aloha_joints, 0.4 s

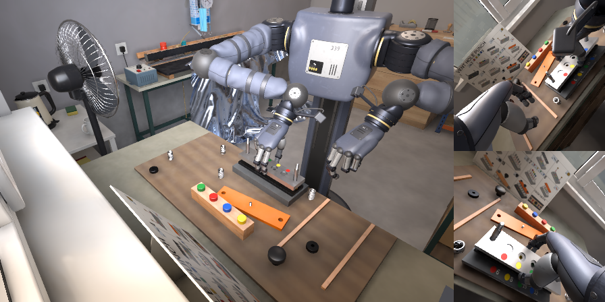R joints 83 17 -101 116 43 -97 112, 461 -8 77, 1 -1 -100, 98 -21 1, 50, tips 15 15 124, 24 79 125, 7 80 125, -10 43 56, -22 42 51. L joints 77 68 -81 131 63 -60 38, 455 192 145, 0 0 -100, -87 50 0, 28, tips 15 -25 125, 24 -69 126, 6 -69 126, -10 -40 66, -21 -39 59. Torso joints 646. Base. Camera 1083 280 596, -67 -48 -57, -58 81 -1
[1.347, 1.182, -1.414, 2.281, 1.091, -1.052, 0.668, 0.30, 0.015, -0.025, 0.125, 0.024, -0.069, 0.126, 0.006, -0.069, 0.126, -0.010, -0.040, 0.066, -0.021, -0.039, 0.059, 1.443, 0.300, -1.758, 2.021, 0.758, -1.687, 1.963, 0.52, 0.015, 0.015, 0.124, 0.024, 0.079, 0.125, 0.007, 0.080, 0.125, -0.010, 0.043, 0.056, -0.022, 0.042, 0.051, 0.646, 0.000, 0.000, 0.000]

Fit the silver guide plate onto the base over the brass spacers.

[1.347, 1.183, -1.414, 2.282, 1.091, -1.052, 0.669, 0.30, 0.015, -0.025, 0.125, 0.024, -0.069, 0.126, 0.006, -0.068, 0.126, -0.010, -0.040, 0.066, -0.022, -0.039, 0.059, 1.438, 0.299, -1.760, 2.020, 0.752, -1.687, 1.966, 0.37, 0.017, 0.032, 0.121, 0.023, 0.071, 0.124, 0.006, 0.071, 0.123, -0.011, 0.042, 0.056, -0.021, 0.041, 0.052, 0.646, 0.000, 0.000, 0.000]
